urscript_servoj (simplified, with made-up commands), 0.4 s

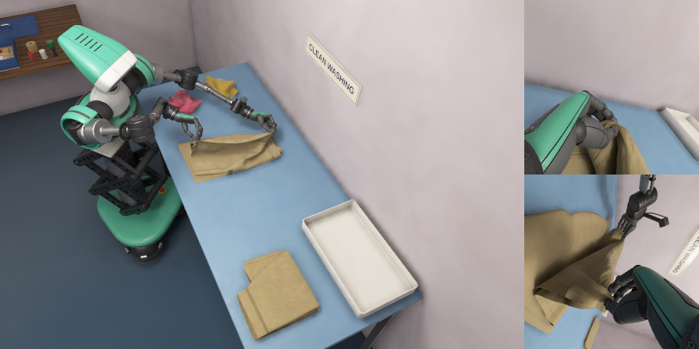R joints 118 0 -109 118 -137 101 -124, 432 55 944, 59 -60 -53, 71 70 0, 0, tips 18 46 121, 22 62 127, 4 59 126, -12 53 122, -27 55 110. L joints 52 47 -45 79 19 -20 119, 744 270 899, 66 -67 -35, -71 -70 0, 0, tips 15 -45 122, 18 -61 126, 3 -57 125, -13 -52 122, -28 -54 110. Torso joints 202. Base. Camera 1150 -1123 2320, -19 60 -77, 94 33 2
right: servoj([2.0630, -0.0060, -1.9099, 2.0650, -2.3932, 1.7681, -2.1670])
right: rq_move(255)
right: set_thumb([0.018, 0.046, 0.121])
right: set_index([0.022, 0.062, 0.127])
right: set_middle([0.004, 0.059, 0.126])
right: set_ring([-0.012, 0.053, 0.122])
right: set_little([-0.027, 0.055, 0.110])
left: servoj([0.9128, 0.8142, -0.7908, 1.3814, 0.3334, -0.3545, 2.0794])
left: rq_move(255)
left: set_thumb([0.015, -0.045, 0.122])
left: set_index([0.018, -0.061, 0.126])
left: set_middle([0.003, -0.057, 0.125])
left: set_ring([-0.013, -0.052, 0.122])
left: set_little([-0.028, -0.054, 0.110])
set_torso([0.202])
set_base([0.000, 0.000, 0.0000])

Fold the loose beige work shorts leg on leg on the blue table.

right: servoj([2.1165, 0.0813, -1.8973, 2.1014, -2.3826, 1.7311, -2.2190])
right: set_thumb([0.020, 0.070, 0.108])
right: set_index([0.020, 0.039, 0.117])
right: set_middle([0.004, 0.049, 0.121])
left: servoj([0.9341, 0.7918, -0.7925, 1.3753, 0.3388, -0.3737, 2.0733])
left: set_thumb([0.019, -0.073, 0.107])
left: set_index([0.019, -0.039, 0.118])
left: set_middle([0.005, -0.048, 0.121])
left: set_little([-0.028, -0.055, 0.110])
